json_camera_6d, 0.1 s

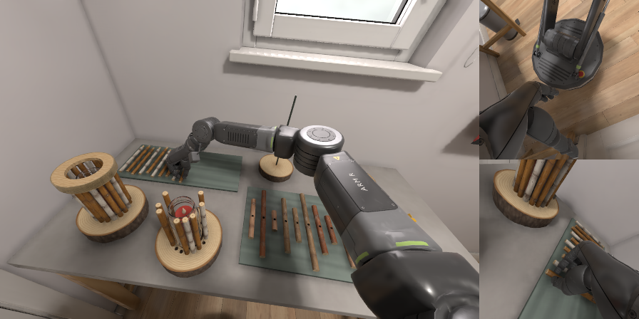R -213 59 619, -7 75 65, -100 -8 -1, 0, tips 15 38 125, 16 58 126, 7 43 71, -10 40 63, -22 40 57. L -340 504 348, -54 66 52, -84 -42 -33, 96, tips 15 12 123, 21 -106 124, 4 -106 125, -13 -107 122, -28 -104 102. Base. Head -24 32. Camera 1271, 7 -76 -65
{"right": {"position": [-0.213, 0.059, 0.619], "rotation": [-0.044, 0.652, -0.757, -0.997, -0.080, -0.012], "gripper": 0.000, "thumb": [0.015, 0.038, 0.125], "index": [0.016, 0.058, 0.126], "middle": [0.007, 0.043, 0.071], "ring": [-0.010, 0.040, 0.063], "little": [-0.022, 0.040, 0.057]}, "left": {"position": [-0.340, 0.504, 0.348], "rotation": [0.001, 0.619, -0.785, -0.842, -0.423, -0.335], "gripper": 0.096, "thumb": [0.015, 0.012, 0.123], "index": [0.021, -0.106, 0.124], "middle": [0.004, -0.106, 0.125], "ring": [-0.013, -0.107, 0.122], "little": [-0.028, -0.104, 0.102]}, "base": [0.000, 0.000, 0.000], "head": [-0.423, 0.558]}

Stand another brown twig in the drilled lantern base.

{"right": {"position": [-0.213, 0.072, 0.607], "rotation": [-0.043, 0.651, -0.758, -0.997, -0.079, -0.011], "gripper": 0.001, "thumb": [0.015, 0.042, 0.124], "index": [0.016, 0.054, 0.125], "middle": [0.007, 0.043, 0.070], "ring": [-0.010, 0.041, 0.062], "little": [-0.021, 0.040, 0.056]}, "left": {"position": [-0.341, 0.504, 0.348], "rotation": [0.001, 0.619, -0.786, -0.842, -0.424, -0.335], "gripper": 0.096, "thumb": [0.015, 0.012, 0.123], "index": [0.021, -0.106, 0.124], "middle": [0.004, -0.106, 0.125], "ring": [-0.013, -0.107, 0.122], "little": [-0.028, -0.104, 0.102]}, "base": [0.000, 0.000, 0.000], "head": [-0.423, 0.558]}
